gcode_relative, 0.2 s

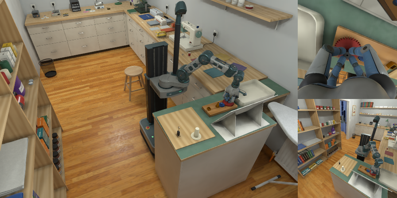R 519 370 951, -12 0 -99, -41 -91 4, 19, tips 0 -19 157, 19 0 156, 0 19 157, -20 0 157. Base. Camera 1497 -741 2070, -72 28 -63, 39 92 -3

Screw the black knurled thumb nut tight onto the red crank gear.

G91 G1 X0.0 Y0.0 Z0.0 A0.0 B0.0 C0.0 S22.2
M100 (thumb) 0.0 -11.0 4.0
M100 (index) 16.2 2.0 7.1
M100 (middle) -2.0 14.5 5.5
M100 (ring) -15.2 2.0 6.4
